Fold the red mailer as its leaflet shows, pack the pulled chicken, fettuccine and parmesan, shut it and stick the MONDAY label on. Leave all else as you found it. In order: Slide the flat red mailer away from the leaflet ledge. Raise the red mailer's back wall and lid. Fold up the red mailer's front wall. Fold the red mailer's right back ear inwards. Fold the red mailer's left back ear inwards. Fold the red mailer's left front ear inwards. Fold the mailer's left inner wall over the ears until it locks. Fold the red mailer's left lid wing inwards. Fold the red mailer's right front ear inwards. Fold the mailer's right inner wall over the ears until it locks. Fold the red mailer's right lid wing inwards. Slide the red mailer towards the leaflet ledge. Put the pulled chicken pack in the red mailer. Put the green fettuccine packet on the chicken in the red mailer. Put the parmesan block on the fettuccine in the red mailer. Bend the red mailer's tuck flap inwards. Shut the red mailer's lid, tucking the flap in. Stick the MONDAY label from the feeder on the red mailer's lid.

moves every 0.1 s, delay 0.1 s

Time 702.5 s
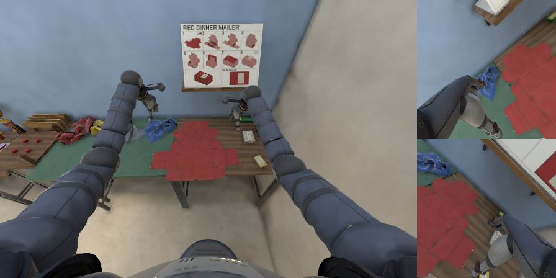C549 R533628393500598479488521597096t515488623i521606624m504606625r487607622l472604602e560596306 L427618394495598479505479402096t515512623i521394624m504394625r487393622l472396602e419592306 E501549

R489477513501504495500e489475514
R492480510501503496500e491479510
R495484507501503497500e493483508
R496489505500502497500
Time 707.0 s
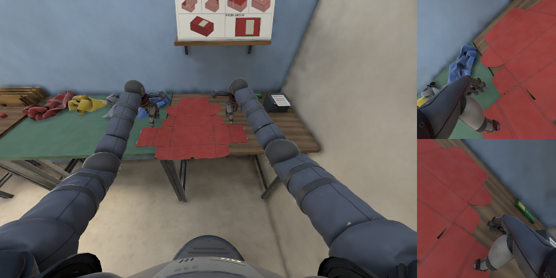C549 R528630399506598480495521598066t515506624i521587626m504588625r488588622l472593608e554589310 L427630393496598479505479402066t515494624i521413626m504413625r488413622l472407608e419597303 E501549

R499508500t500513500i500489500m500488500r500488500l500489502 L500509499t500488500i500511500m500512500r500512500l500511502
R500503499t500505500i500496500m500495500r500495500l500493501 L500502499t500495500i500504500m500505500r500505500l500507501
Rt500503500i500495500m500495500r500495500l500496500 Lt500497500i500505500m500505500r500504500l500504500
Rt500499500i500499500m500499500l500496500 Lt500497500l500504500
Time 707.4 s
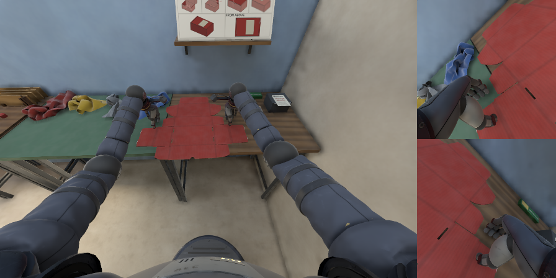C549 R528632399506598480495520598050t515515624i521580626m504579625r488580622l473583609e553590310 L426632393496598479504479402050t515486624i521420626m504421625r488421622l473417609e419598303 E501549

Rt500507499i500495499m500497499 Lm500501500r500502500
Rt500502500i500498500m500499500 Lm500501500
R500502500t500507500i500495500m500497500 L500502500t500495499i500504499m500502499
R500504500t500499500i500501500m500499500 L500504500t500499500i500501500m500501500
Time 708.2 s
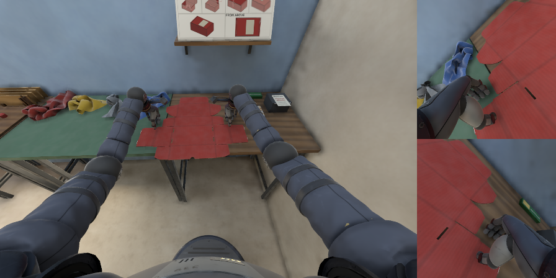C549 R528634399506598480495520598044t515517624i521576625m504576625r488577622l472580609e553590309 L427634393496598479505479402044t515483624i521423625m504423625r488422622l472420609e419599303 E501549

R500506499 L500506499
R500506500 L500505500
R500505500 L500505500
R501507499i500501500 L500507500
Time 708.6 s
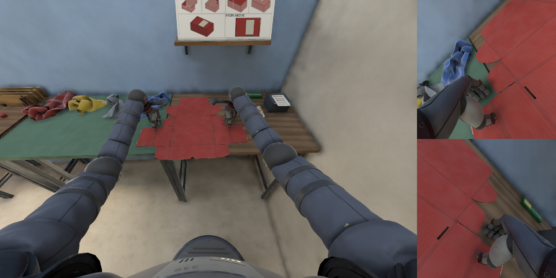C549 R528636399506598481495520598044t515517624i521575625m504577625r488577622l472580609e553591310 L426636394496598480505480402044t515483624i521424625m504423625r488422622l472420609e419599303 E501549

R500500500i500502500 L500500500
hold
hold
hold
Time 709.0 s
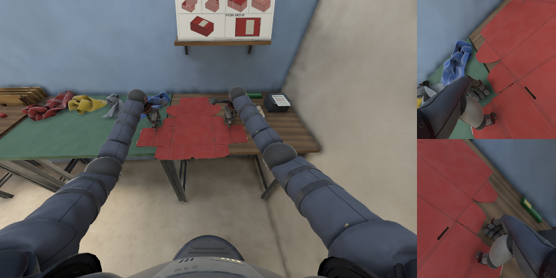C549 R528636399506598480495520598044t515517624i521576625m504577625r488577622l472580609e553591309 L427636393496598479505479402044t515483624i521424625m504423625r488422622l472420609e419599302 E501549

hold
hold
R498501496 L503501498
R496500492499500500500i501500501 L507501495499500501500
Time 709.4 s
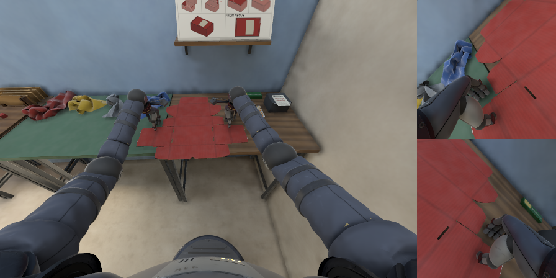C549 R527636398506598480495520598045t515517624i521577625m504577625r488577622l472580609e553591309 L427636393496598479505479402044t515483624i521423625m504423625r488422622l472420609e419599302 E501549

R494500488 L509500491
R494501486 L509501488
R496501483 L507501484
R499501479 L504501480
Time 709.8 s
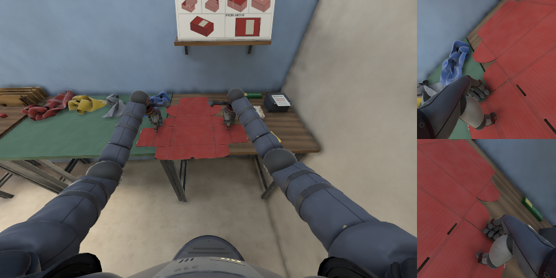C549 R525635393506598480495520598045t515517624i522577626m504577625r488577622l472580609e554597306 L430636388495598479505479402045t515483624i521423625m504423625r488422622l472420609e419603299 E501549

R502501476 L503501477
R503501475499501500500 L503501477500501500500i501500501
R504501476i499499499 L504501477
R505501477e516513488 L505501477
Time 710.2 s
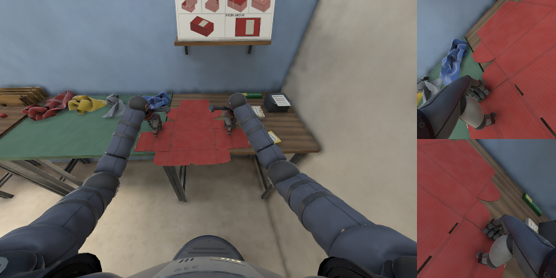C549 R527635383506598480496521598045t515517624i521577626m504577625r488577622l472580609e559606300 L432636379495598480504480402045t515483624i521423626m504423625r488422622l472420609e415609292 E501549

R505501478e522509490 L506501478i501501500
R506500479i500499500e524506492 L507501480
R505500484e519503494 L506501484
R504500490e513500497 L504501489i500501499
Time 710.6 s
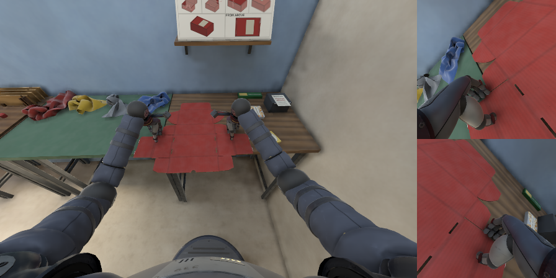C549 R529636374506598480497521598045t515517624i521577625m504577625r488577622l472580609e568609296 L434635371495598480504480402045t515483624i521423626m504423625r488422622l472420609e414614287 E501549

R501501495i500499500 L502501495
hold
hold
hold
R501487502t500491500i500509500m501510500r500509500l500508500e505491507 L500486501500501500500t500509500i501490500m500491500r500492500l500492500
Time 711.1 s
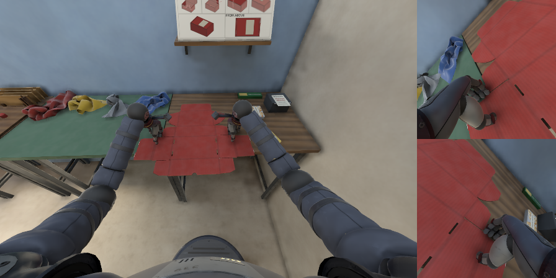C549 R529636373506598479497521598045t515517624i521577625m504577625r488577622l472580609e570609296 L434636369495598479504479402044t515483624i521424625m504423625r488422622l472420609e413614286 E501549

R503474506501499500500t500483500i500520500m501517501r500516500l500516498 L501474500501502499500t500512500i501484500m500488500r500488500l500489499
R511473519506493501500t500478500i500522500m500525500r500517500l500519495 L510475490506507497500i500488500
R517484530510487503500t500484500i500512500m500516500r500514499 L522485477511512496500i499496500
R523494538513483504500i500506500m499507499r500509500 L530493469515516495500i499501500r500499500
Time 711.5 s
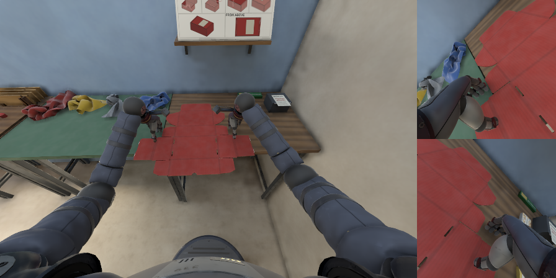C549 R532627378506599485489516598087t515497625i521598626m504599626r488594622l472598606e574603299 L437628367497599485497485401068t515494624i521410625m504412625r488411622l472410608e412615283 E501549

R526500543515481504500i500502500 L533497467516517494500
R527503545517480504500r500502500 L533499466516518493500
R526503544517480504500 L533499466516518493500
R521503535513485503500 L533499466517518493500
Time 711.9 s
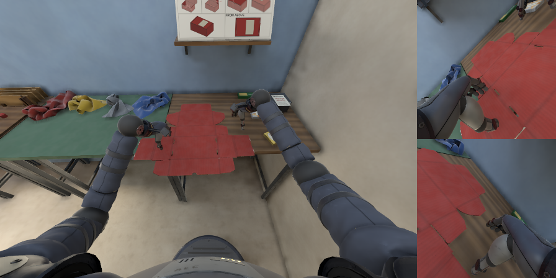C549 R543627399501600510459491591094t515492624i521601626m504602625r487601622l472599605e579599300 L453626352506599512468513406069t515495624i521411625m504412625r488411622l472410608e409624266 E501549

R514502524509490502500 L532500468516517493500
R507501512506495501500 L528504471514515494500
L521508477513512495500
L512512486509507496500
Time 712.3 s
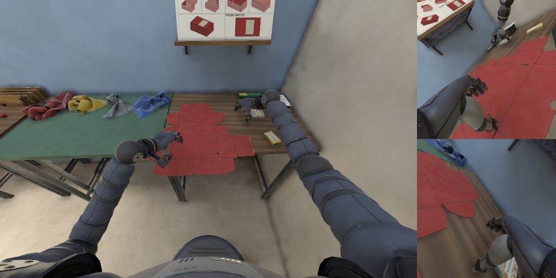C549 R547628406498598518451483585094t515493624i521601626m504602625r487601622l472599605e579597302 L465626342517594529452534419069t515495624i521411625m504412625r488411622l472410608e406628248 E501549

R500500500500500500500 L504513495504503497500
L500509499
hold
hold
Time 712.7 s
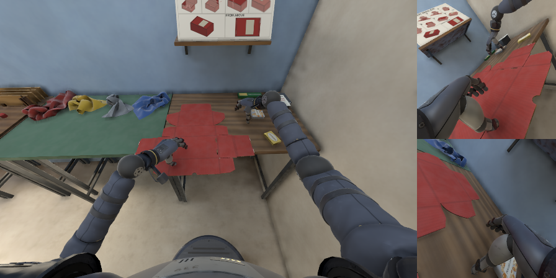C549 R547628406497598518451483585094t515493624i521601626m504602625r487601622l472599605e579597302 L467630339522592534450540423069t515495624i521411625m504412625r488411622l472410608e406628243 E501549

R500500499 L500500500
hold
Rt517511502i501507498m500503500r500501500
Rt547537495i503522490m500513498r499509498l499503498
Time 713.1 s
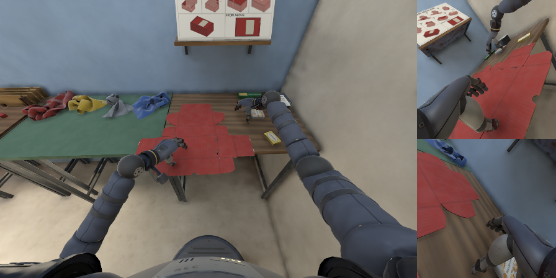C549 R547628406497598518451483585093t519495625i521603625m504602625r487602622l472599605e579597302 L467631339522592533450540423069t515495624i521411625m504412625r488411622l472410608e406628243 E501549

Rt557565478i504531482m501533491r498524492l496508495
Rt535581459i505532475m501542481r496531485l492515490 L500500500
Rt495575455i503523479m501530484r496529481l489520483
Rt479547471i502511488m500517487r498514489l491517484
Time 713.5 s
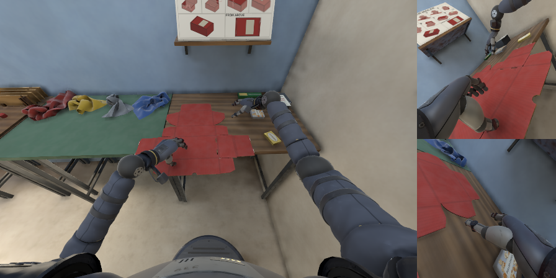C549 R547628406498598518451483585045t575583587i526639603m504646609r484635607l465613596e579597302 L467631339522592533450540423069t515495624i521411625m504412625r488411622l472410608e406628243 E501549

Rt483520488m500508493r499509491l495509490
Rt491505498r499505495
R500502500t496502499i500503496l499502497
R499509501502499501500 L500501499501500500500
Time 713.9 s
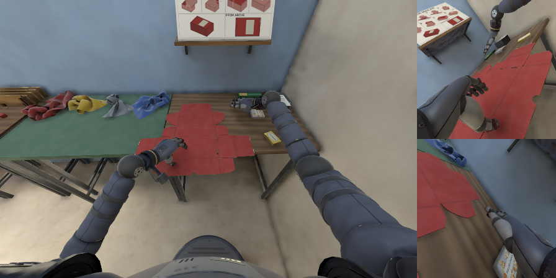C549 R547628406498598518451483585029t556603575i527640601m504654602r482644598l460620589e579597302 L467631339522592533450540423069t515495624i521411625m504412625r488411622l472410608e406628243 E501549

R499520503504498503500 L500504499
R499534505508498505500 L500507499501500499500
R498544507510497506500 L500509499502499498500
R497541508509498505500 L500510499503499498500
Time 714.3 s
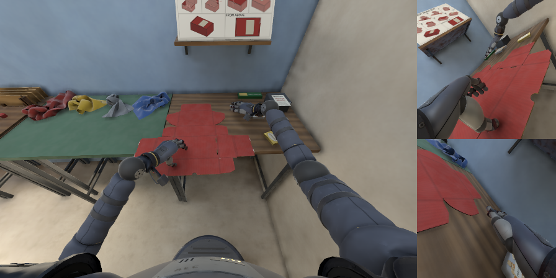C549 R546641409491596528449471581029t556604574i526641600m504654602r482645598l460620589e576603299 L467633339523591535451542424069t515495624i521411625m504412625r488411622l472410608e406628240 E501549

R494529508506498504500 L500511499
R489517507503498502500 L499511500502500499500
R483509506502498501500 L499511501502500499500
R478502506501498500500 L500509501502500499500
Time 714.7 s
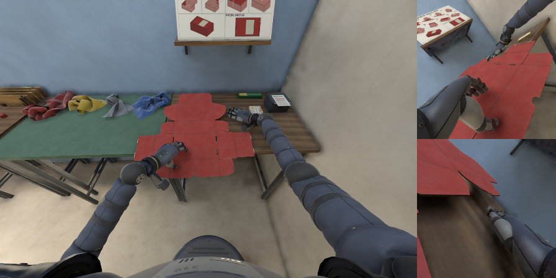C549 R541650412486593533448465578029t556604574i526641600m504654602r482645598l460620589e570603301 L466637339524589538452545425068t515494624i521411625m504412625r488411622l472410608e406628237 E501549

R477501506500498500500 L500505501
R476500505500498500500
R476500504500498500500 L500501500
R476500503 Lt501502501
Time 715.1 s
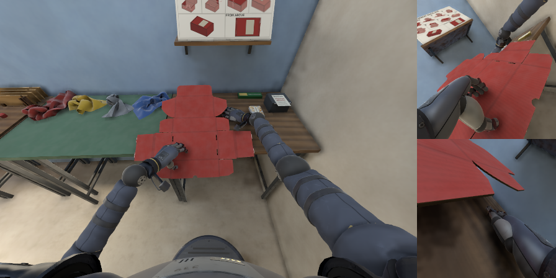C549 R531650414485593533446465576029t556604574i526641600m504654602r482645598l460620589e563599304 L467639339525589539452546425068t515494624i521411625m504412625r488411622l472410608e406628236 E501549

R475499503500498500500
R475500502
R477499502501498500500 Lt500501500
R482501501
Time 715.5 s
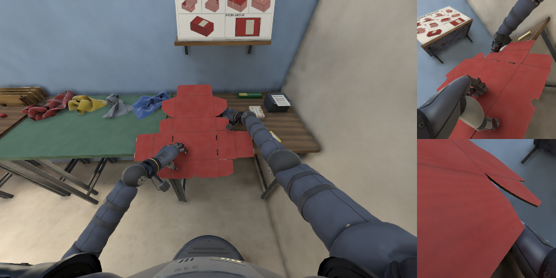C549 R521650415484593533444464575029t556604574i526641600m504654602r482645598l460620589e556596307 L467639339525589539452546425069t515495625i521411625m504412625r488411622l472410608e406628236 E501549

R488500501500499500500
R495500500 Lt500501499
R498500500
hold
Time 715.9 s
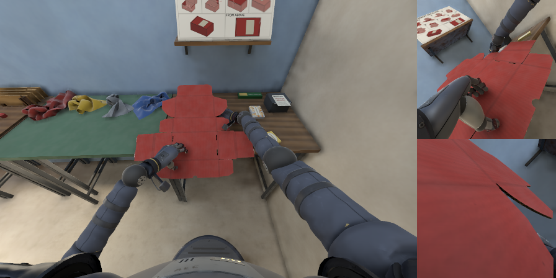C549 R518650415484593532443464574029t556604574i526641600m504654602r482645598l460620589e553594308 L467639339525589539452546425069t515496624i521411625m504412625r488411622l472410608e406629236 E501549

hold
L500498500
L500495500
L500491501t499500500
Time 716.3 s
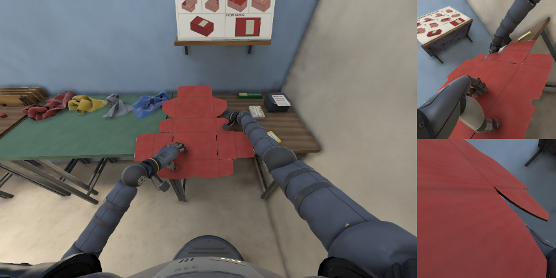C549 R518650415484593532443464574029t556604574i526641600m504654602r482645598l460620589e553594308 L467638339525589539452546425070t516496624i521411625m504412625r488411622l472410608e406628236 E501549

L500488501t499499500
L500485501
L500482502500501500500
L500481504499503501500
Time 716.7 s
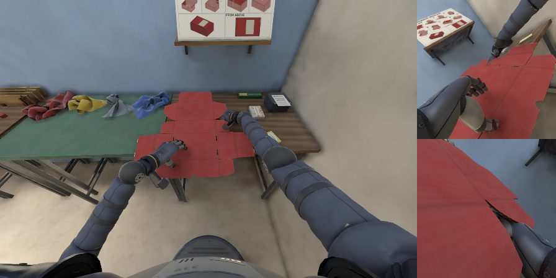C549 R518650415484593532443464574029t556604574i526641600m504654602r482645598l460620589e553594308 L467632340525589539452546425069t515496624i521411625m504412625r488411622l472410608e405628239 E501549

L501482507499505504500
L501490512497511508500
L501499516495516512500e484482545
R500500500 L500503518494518515500e488479548
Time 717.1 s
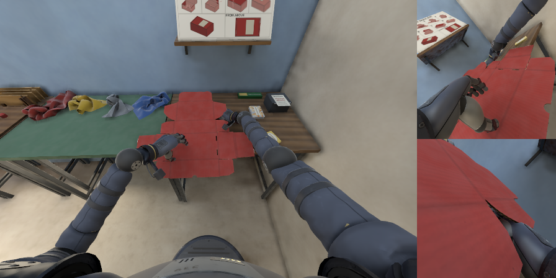C549 R518650415484593533443464574029t556604574i526641600m504654602r482645598l460620589e553594308 L467627344520593532437537432069t515496624i521411625m504412625r488411622l472410608e400623254 E501549

L501504518494519516500e494479548
L501503518494519515500
L501504518494519515500
L501505517494518514500
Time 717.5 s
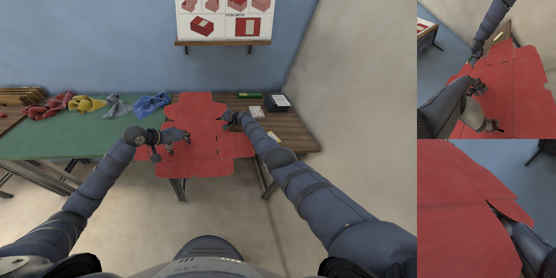C549 R518650415484593532443464574029t556604574i526641600m504654602r482645598l460620589e553594308 L466630352505598520414514451069t515496624i521411625m504412625r488411622l472410608e399614273 E501549

L501507515495516513500
L501512509497511508500
L501517503499505504500
L500517500500501501500
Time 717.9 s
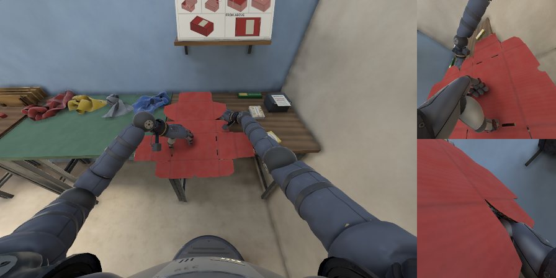C549 R518650415484593532443464574029t556604574i526641600m504654602r482645598l460620589e553594308 L466634356495599515406500466069t515496624i521411625m504412625r488411622l472410608e402610282 E501549

L500514499
L499513499
R500499501 L499513499
R501493497499498500500 L499512499i502501501
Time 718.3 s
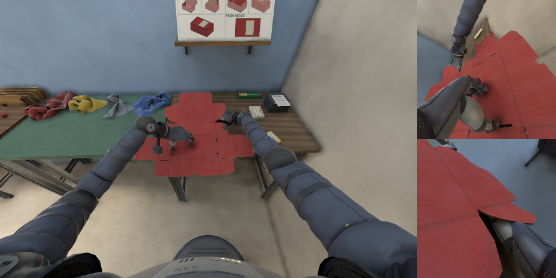C549 R518650415484593533443464574029t556604574i526641600m504654602r482645598l460620589e553594308 L467637356496599516406502466069t515496624i520411625m504411625r488411622l472410608e402611281 E501549

R501485491499496499500
R501477484499492499500
R501473480498488499500 Lt501499501
R501472477498483499500t499500500 Lt501498501i503500501
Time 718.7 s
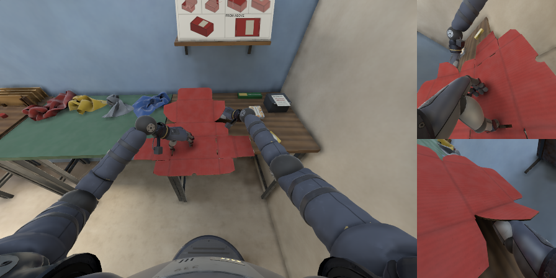C549 R518642409482594529435466568028t555604574i526641600m504654602r482645598l460620589e562601304 L467637356496599516406502466069t515496624i520412625m504411625r488411622l472410608e402611281 E501549

R500474476498480499500e521497499
R499479477498478499500
R497484478497477499500t502500500 Li501500500
R495488479496477498500t503500500 Lt500495500i500502500m500502500
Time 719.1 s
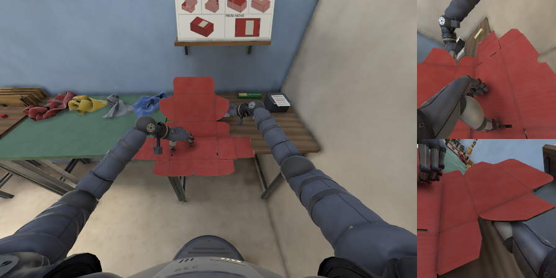C549 R518632398476595520417469546028t553605575i526641600m504654602r482645598l460620589e568599304 L467637356496599516406502466069t515496625i521412626m504411625r488411622l472410608e402611281 E501549

R494491479497477497500 Lt501490500i500504500m500503500
R494495477499478495500t504499499 Lt501489500i500505500
R495500476501479494500 Lt501491500m500501500
R497503481502484495500t505498500 Lt501493500i500504500m500499500
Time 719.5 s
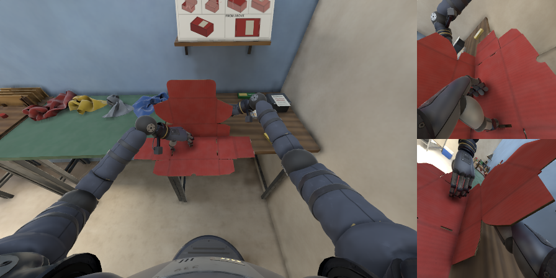C549 R516630388477597511405475517027t553605574i526641600m504654602r482645598l460620589e568595307 L467637356496599516406501466067t514494624i520411625m504414625r488411622l472410608e402611282 E501549

R498503487501489496500 Lt501495500m500501500r500507500l500504501
R499503494 Lt501496500l500507501
R500502499500498499500t505498500 Lt501497500i501503501m500501500
R500502501 Lm500499500r500502500
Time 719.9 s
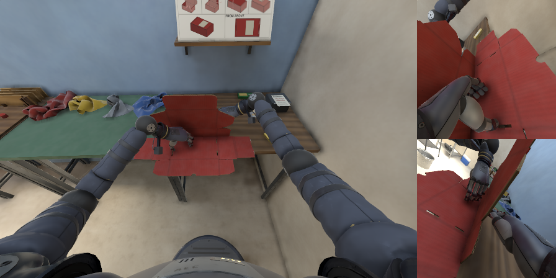C549 R515630384479597510403479507028t554605574i526641600m504654602r482645598l460620589e569595306 L467637356496599516406501466067t514495624i520411625m504415625r488417622l472416609e402611282 E501549

Rt505498501 Lt501498501
L500501501500500500500t501498500
Li501501500m500498500r500493500l500496500
Rt505497500 Li500502500m500501500r500501500l500498500
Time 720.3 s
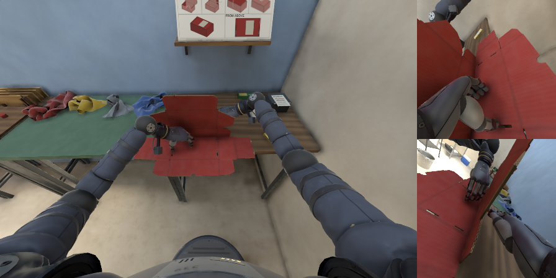C549 R515630384479597509403479507029t558603575i526641600m504654602r482645598l460620589e569595306 L467637356496599516406502466067t515495624i521413626m504413625r488416622l472415609e402611281 E501549

Rt503498500 Li500499500m500499500r500495500l500494499
Rt502499500 Lm500499500
L500500500500500500500
Rt499501499
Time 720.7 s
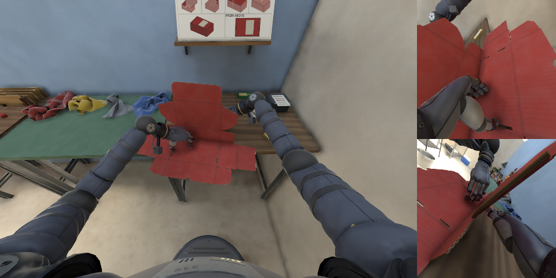C549 R515630384479597510403479507030t559602575i526641600m504654602r482645598l460620589e569595306 L467637356496599516406502467067t515494624i521412626m504412625r488412622l472409609e402611281 E501549

Rt500500499
Rt500501499
Rt503500499 L500500500500500500500
Rt501500499l500503497 L500500500
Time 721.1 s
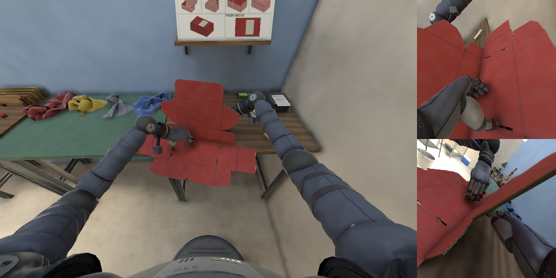C549 R515630384479597510403479507029t558603574i526641600m504654602r482645598l460620589e569595306 L467636356497599516406502467066t515493624i521412626m504412625r488411622l472409608e402611281 E501549

Rt499501499
Rt501500500
Rt500501500 Ll501501500
R500499504500503501500t501499500l500501499 Lt500502501i500498500m500498500r500498500l500499500
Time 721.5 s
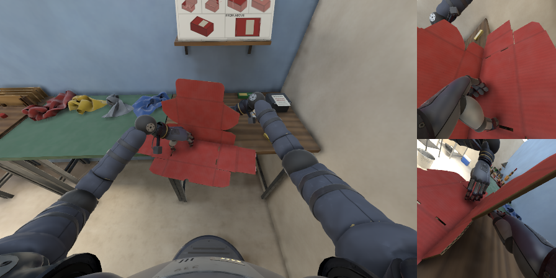C549 R515630384479597510403479507029t557604574i526641600m504654602r482645598l460623586e569595306 L467636356497599516406502467066t515493624i521412626m504412625r488411622l472410609e402611281 E501549

R501499510499507503500 Lt500507501i500494500m500493500r500493500l500496499
R503499517498513504500t499500500 Lt500511500i500491500m500490500r500490500l500493497
R505500524498519506500 Li500491500m500491500l500493497
R506503526500523505500 Li499493500
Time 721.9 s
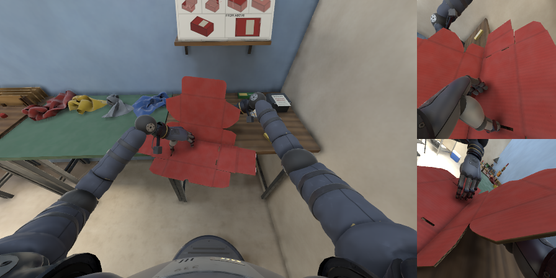C549 R516630391475596511407473525029t556604574i526641600m504654602r482645598l460623585e568595306 L467636356497599516406502467085t515503625i521403626m504402626r487402622l473404607e402611281 E501549

R506508524502524504500 Lt500502500i500497500
R505509520503521503500 Li500501500
R504509516503517501500 Lr500499500
R501505510502511500500 L495494500499498501500
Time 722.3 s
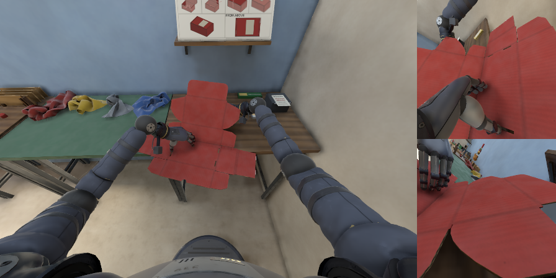C549 R518633400476595521420468551029t555604574i526641600m504654602r482645598l460623585e568599304 L467636356496599516406502467089t515505625i521401626m504401625r487401622l472401605e402611281 E501549

R500503503 L487487500498496501500
L471487502497491500500
L456492503496485498500
L446496504496481497500
